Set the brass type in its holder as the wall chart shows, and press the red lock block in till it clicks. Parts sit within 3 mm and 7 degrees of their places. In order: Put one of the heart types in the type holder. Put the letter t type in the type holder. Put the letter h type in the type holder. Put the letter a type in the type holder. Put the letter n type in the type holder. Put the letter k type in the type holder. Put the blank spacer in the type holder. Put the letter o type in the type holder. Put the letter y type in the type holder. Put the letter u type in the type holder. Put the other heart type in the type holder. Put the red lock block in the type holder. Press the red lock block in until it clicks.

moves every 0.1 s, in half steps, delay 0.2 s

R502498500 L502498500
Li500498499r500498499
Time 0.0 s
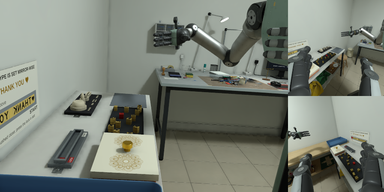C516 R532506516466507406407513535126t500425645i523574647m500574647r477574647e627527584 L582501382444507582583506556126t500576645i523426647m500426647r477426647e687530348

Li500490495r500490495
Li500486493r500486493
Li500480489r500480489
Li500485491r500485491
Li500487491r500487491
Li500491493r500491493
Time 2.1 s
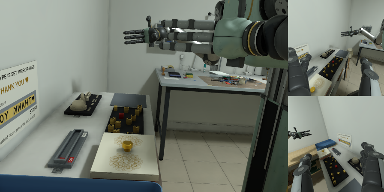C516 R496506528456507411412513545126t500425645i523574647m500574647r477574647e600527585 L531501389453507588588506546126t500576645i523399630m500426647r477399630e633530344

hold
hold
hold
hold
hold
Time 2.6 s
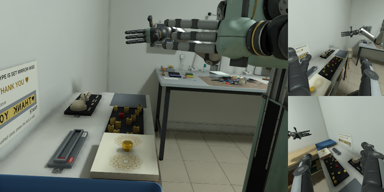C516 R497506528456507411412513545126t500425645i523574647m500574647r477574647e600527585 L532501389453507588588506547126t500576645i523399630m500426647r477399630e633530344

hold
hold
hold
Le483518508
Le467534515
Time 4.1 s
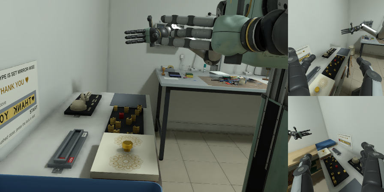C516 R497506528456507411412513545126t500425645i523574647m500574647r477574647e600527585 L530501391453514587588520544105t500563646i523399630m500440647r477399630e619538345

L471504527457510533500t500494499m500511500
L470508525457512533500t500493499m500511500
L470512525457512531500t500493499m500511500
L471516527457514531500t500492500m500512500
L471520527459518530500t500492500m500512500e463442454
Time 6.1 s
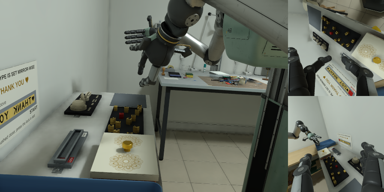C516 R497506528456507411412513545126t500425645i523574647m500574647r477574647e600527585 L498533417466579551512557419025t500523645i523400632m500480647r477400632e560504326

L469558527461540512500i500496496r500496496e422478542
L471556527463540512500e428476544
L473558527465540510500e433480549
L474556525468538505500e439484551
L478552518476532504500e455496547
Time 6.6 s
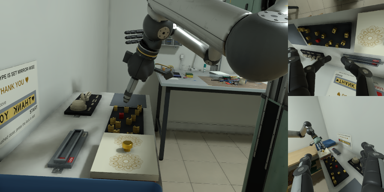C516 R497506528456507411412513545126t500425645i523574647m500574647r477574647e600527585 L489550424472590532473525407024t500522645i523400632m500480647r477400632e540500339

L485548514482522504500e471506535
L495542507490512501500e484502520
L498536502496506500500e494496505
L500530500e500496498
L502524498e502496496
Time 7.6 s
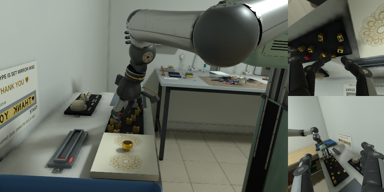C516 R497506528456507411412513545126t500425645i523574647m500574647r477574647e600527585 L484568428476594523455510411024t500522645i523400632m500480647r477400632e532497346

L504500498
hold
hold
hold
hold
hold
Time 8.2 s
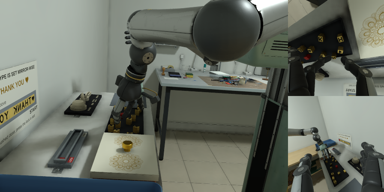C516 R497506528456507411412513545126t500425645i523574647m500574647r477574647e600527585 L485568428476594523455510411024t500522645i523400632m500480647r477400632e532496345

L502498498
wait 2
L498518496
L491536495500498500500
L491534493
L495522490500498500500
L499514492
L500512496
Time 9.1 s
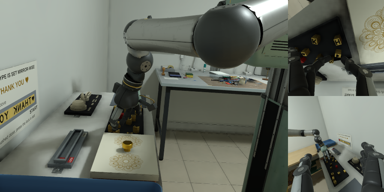C516 R497506528456507411412513545126t500425645i523574647m500574647r477574647e600527585 L483575426476594523456510411024t500522645i523400632m500480647r477400632e533499345

L498512500
L498510502t500499500i500497497m500502500r500497497
L500506500t500495500m500506500
hold
L502500498m500506500
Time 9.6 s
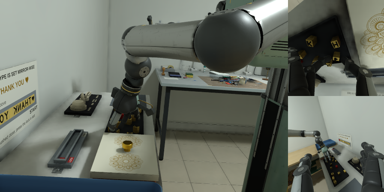C516 R497506528456507411412513545126t500425645i523574647m500574647r477574647e600527585 L482578426476594523457510411021t500521645i523401632m500482647r477401632e533500346

Lt500496500m500506499
Lt500499499m500504498
Lt500496498i500498498m500508496r500498498
L502498498t500493497i500502501m500513494r500502501
L502492498t500492497i500505504r500505504
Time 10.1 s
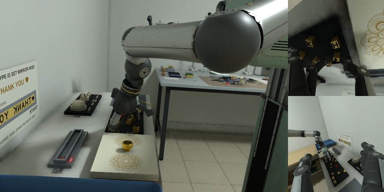C516 R497506528456507411412513545126t500425645i523574647m500574647r477574647e600527585 L482578426476594523457510411015t500518645i523401633m500486646r477401633e533500346

L502482500t500492497i500505504r500505504
L502470500i500504503m500511496r500504503
L500462500500498500500e492478499
L498460498500490498500i500502501r500502501e486472503
L492462497499480494500e479464510
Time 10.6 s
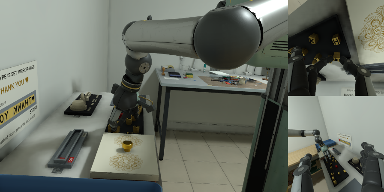C516 R497506528456507411412513545126t500425645i523574647m500574647r477574647e600527585 L482572426475594523457510410013t500518644i523409639m500487646r477409639e533497345

L480470498499462488500e464448526
L468478497497444486500i500504502r500504502e452436545
L463488496494432484500i500505503r500505503e451430553
L461496496495428486500i500505503r500505503e452430565
L459498496495424488500i500505502r500505502e457438571
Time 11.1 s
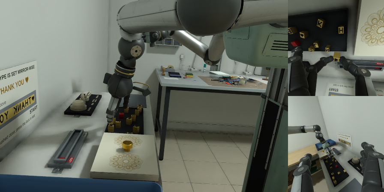C516 R497506528456507411412513545126t500425645i523574647m500574647r477574647e600527585 L476566426478597513491511401013t500518644i523413641m500487646r477413641e525487351

Re498502500 L461498496493422493500e462444578
L459498494492422497500i500503501r500503501e466448584
L459498494492422499500i500504502r500504502e473460585
L459498496492422501500e477468591
L461500496490424505500e482478594
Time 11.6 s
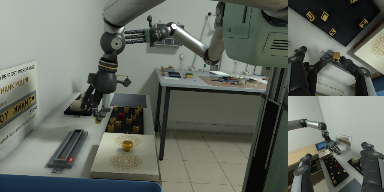C516 R497506528456507411412513545126t500425645i523574647m500574647r477574647e600527585 L463565425484598491566504425013t500518644i523420644m500487646r477420644e513468375

L459502496489424509500e486490598
L461508496487426511500e490508602
L464510498489434513500e495526587
L470512497491444513500
L483512496493464509500
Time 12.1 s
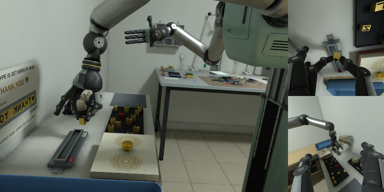C516 R497506529456507411412513545126t500425645i523574647m500574647r477574647e600528585 L452567424490596472599506485013t500518644i523422645m500487646r477422645e510467400

L494512497497482506500
L498508498
L502504498
L504502498
hold
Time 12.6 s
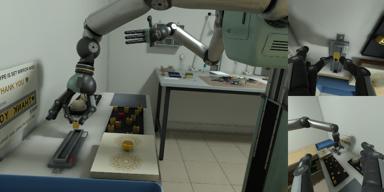C516 R497506528456507411412513545126t500425645i523574647m500574647r477574647e600528585 L449570423491594468599510503013t500518644i523422645m500487646r477422645e510473407

L502500500
hold
hold
hold
L504502502502500498500
L505506506502500496500
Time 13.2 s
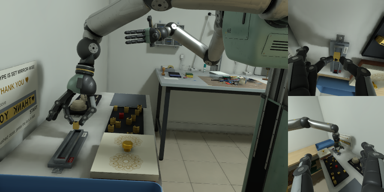C516 R497506528456507411412513545126t500425645i523574647m500574647r477574647e600528585 L449571423491594468599510502013t500518644i523422645m500487646r477422645e510473408

L505508506502500498500
L504510504502500498500
L504510498
L504510498
L504508498
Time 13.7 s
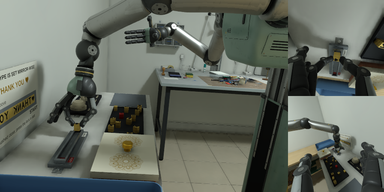C516 R497506528456507411412513545126t500425645i523574647m500574647r477574647e600528585 L450574425494595469600507502013t500518644i523422645m500487646r477422645e510476410

L504506498
L502504498
L502504500
hold
L504500502
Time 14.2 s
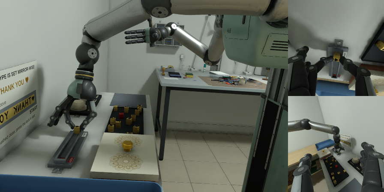C516 R497506528456507411412513545126t500425645i523574647m500574647r477574647e600528585 L450576425494595469600508502013t500518644i523422645m500487646r477422645e510477411

hold
hold
L502500500
hold
hold
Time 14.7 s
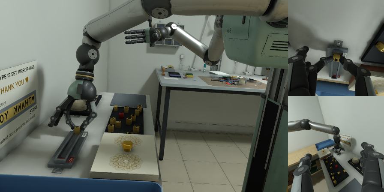C516 R497506528456507411412513545126t500425645i523574647m500574647r477574647e600528585 L450576425494595469600508502013t500518644i523422645m500487646r477422645e510478411

Lt500494498m500508497
Lt500498499m500503499
Lt500501500m500499500
hold
Lt500501500m500499500
Lt500501500m500499500
L504496498t500501500
L504492496t500503500m500497500
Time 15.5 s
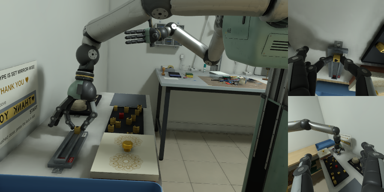C516 R497506528456507411412513545126t500425645i523574647m500574647r477574647e600528585 L450576426494595469600508502017t500520644i523422645m500485646r477422645e510478412

L504486496m500498500
L504478498t500502500i500488494m500496500r500488494
L504472500i500486492r500486492
L509470507504500502500i500486492r500486492
L516472520508500501500i500487491r500487491
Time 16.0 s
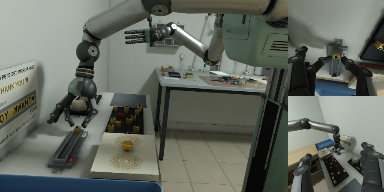C516 R497506528456507411412513545126t500425645i523574647m500574647r477574647e600528585 L450572426493595469600508502023t500522645i523414641m500481646r477414641e510475410

L530478541514502499500i500489491m500499500r500489491
L545484562520504498500i500492493r500492493e497478470
L554490577526504499500e498484464
L557496585530504499500e498494464
L559500584530506499500e501508472
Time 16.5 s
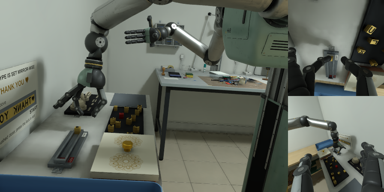C516 R497506528456507411412513545126t500425645i523574647m500574647r477574647e600527585 L459567440493598484600508501025t500522645i523399630m500480646r477399630e509469401

Re496502502 L557500585528506501500
L557498585528506501500
L557496585530504501500
L559506584530504499500
L555506583528506499500e501550492
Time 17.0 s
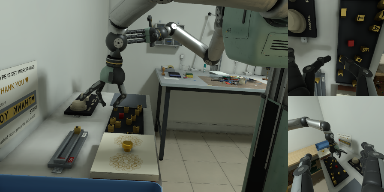C516 R497506528456507411412513545126t500425645i523574647m500574647r477574647e600527585 L474567465491599512600509498025t500522645i523398629m500480646r477398629e510472394

L550510577526506501500e503562494
L543512562522504502500e505550491
L528510539516502500500e504528496
L516510518
L507508505
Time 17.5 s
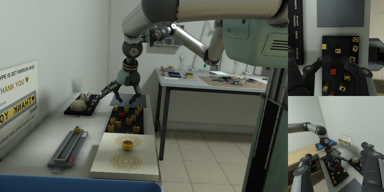C516 R497506528456507411412513545126t500425645i523574647m500574647r477574647e600528585 L485570484492594533599510496025t500522645i523398629m500480646r477398629e510483392

L502506500502500500500
L502504498
hold
hold
hold
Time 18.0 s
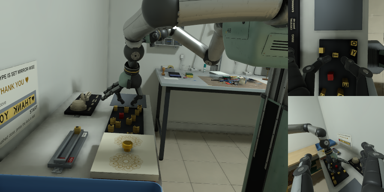C516 R497506528456507411412513545126t500425645i523574647m500574647r477574647e600528585 L486572485492594534599510496025t500522645i523398629m500480646r477398629e510485392

hold
L498506500500498502500
L496514500e503522506
L498520502500498502500e505530506
L498520504e505528508
L501516506
L503512506t500499500m500501500
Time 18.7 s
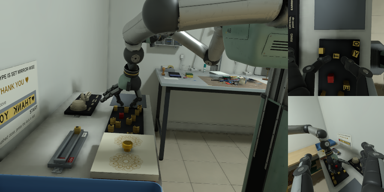C516 R497506528456507411412513545126t500425645i523574647m500574647r477574647e600528585 L485576486490594534599511498025t500522645i523398629m500480646r477398629e511490393

L502508504t500496500m500505500
hold
L502500498t500496500m500505500
Lt500496500m500505500
Lt500496500m500505500
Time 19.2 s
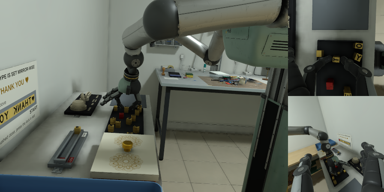C516 R497506528456507411412513545126t500425645i523574647m500574647r477574647e600528585 L485578487490594534599511498018t500519644i523398629m500483646r477398629e512492394

Lt500499500m500503499
Lt500497499i500503502m500507497r500502502
L502492498t500493497i500506505m500512494r500506505
L502482498i500506505m500512495
L502470498t500491497i500506505m500512496r500506505
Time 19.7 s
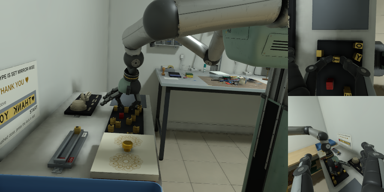C516 R497506528456507411412513545126t500425645i523574647m500574647r477574647e600528585 L485578487490594533599511498014t500518645i523401631m500486646r477400631e511491394

L502462496i500506505m500512496r500506505
L497460486i500507504r500507505
L487460473i500507504r500507504
L474468444500498500500i500507504m500513495r500507504
L462478421i500507504r500507504e506482441
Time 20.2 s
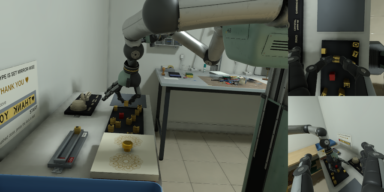C516 R497506528456507411412513545126t500425645i523574647m500574647r477574647e600528585 L484570485490594534599511498013t500517645i523410638m500486646r477409638e511488392

L452488406i500506504r500507504e509480435
L450494401500498498500i500506503r500507504
L449498399i500506503r500505503
L449500399500498500500
L449500399
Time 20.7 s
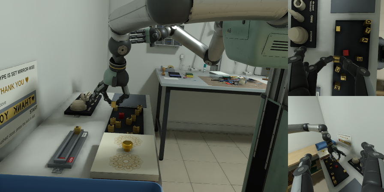C516 R497506528456507411412513545126t500425645i523574647m500574647r477574647e600528585 L470566459490594533599510500013t500517645i523420644m500486646r477420644e514483373

L449500399500496500500e518488456
L447500397e514486464
L450504401e511494475
L455506410500498502500e510496479
L462508423
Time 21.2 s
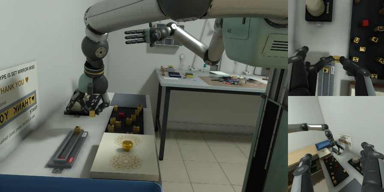C516 R497506528456507411412513545126t500425645i523574647m500574647r477574647e600528585 L456567431490594534599510502013t500517645i523422645m500486646r477421645e519481361

L477508450
L492506477
L499504490
L502502496
L502502500
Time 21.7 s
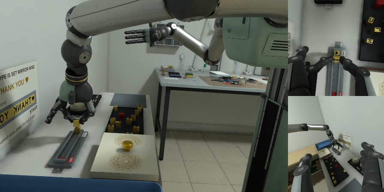C516 R497506528456507411412513545126t500425645i523574647m500574647r477574647e600528585 L450569419489593534599511502013t500517645i523422645m500486646r477421645e520481359

hold
hold
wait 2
L502504498500498498500
L502510498500498496500
L502514500500498496500
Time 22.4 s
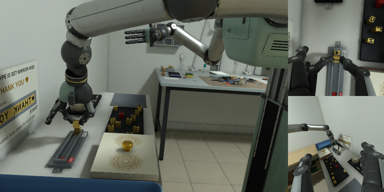C516 R497506528456507411412513545126t500425645i523574647m500574647r477574647e600528585 L450569419489594533599511503013t500517645i523422645m500486646r477421645e520481359

L502514500
L502514498
L502514498
L502512498
L502510500
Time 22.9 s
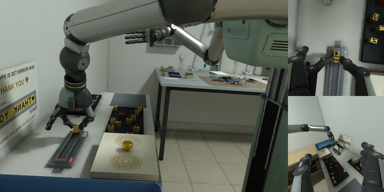C516 R497506528456507411412513545126t500425645i523574647m500574647r477574647e600528585 L450574419490594533600509504013t500517645i523422645m500486646r477421645e519484361

L502506500502500500500
L502502500
L502500502
L502500504
hold
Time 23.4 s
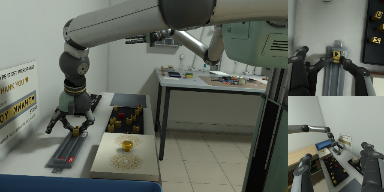C516 R497506528456507411412513545126t500425645i523574647m500574647r477574647e600528585 L450576420491594534600509504013t500517645i523422645m500486646r477421645e519485362

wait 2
Lt500496499m500506498
Lt500501500m500501500
Lm500499500
Lt500501500
Lt500501500m500499500
hold
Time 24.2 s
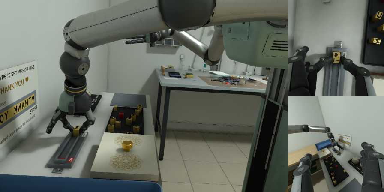C516 R497506528456507411412513545126t500425645i523574647m500574647r477574647e600528585 L450576420491594534600509504016t500519645i523422645m500484647r477421645e519485362

Lt500503500m500498500
Lt500502500
Li500495498m500497500r500496498
Li500487493r500487493
L502496498t500501500i500484491m500497500r500483489
L502492498i500484489r500486490
L502484498t500501500i500488491r500493495
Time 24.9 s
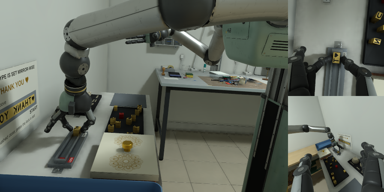C516 R497506528456507411412513545126t500425645i523574647m500574647r477574647e600528585 L450576420491594534600509504023t500521645i523411640m500481647r477409639e519485362

L504476498i500492493r500494495
L512470499498500500500i500495496
L526470499r500494495
L552474499496500504500r500495495e518484460
L586480499493498507500
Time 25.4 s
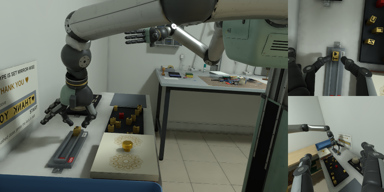C516 R497506528456507411412513545126t500425645i523574647m500574647r477574647e600528585 L452570420490594533600509504025t500522645i523398630m500479647r477401632e520482359

L615490500491498507500
L631500501489500507500r500496496
L625508501489500507500r500496496e532500459
L613510503491500507500
L583510502492500505500
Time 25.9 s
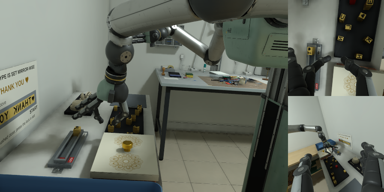C516 R498506528456507411412513545126t500425645i523574647m500574647r477574647e600528585 L481569421483596523598517504025t500522645i523398630m500479647r477401632e530481343

L550510501
L522508500
L508508499r500496496
hold
L502502500
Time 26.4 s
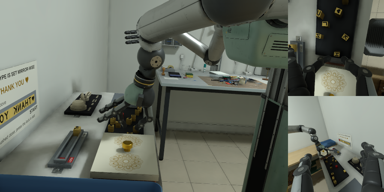C516 R497506528456507411412513545126t500425645i523574647m500574647r477574647e600528585 L493571421481596520598519504025t500522645i523398630m500479647r477402633e533483341

hold
L502500498r500496496
hold
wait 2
L500506500500502500500r500496496
L496514502500504500500
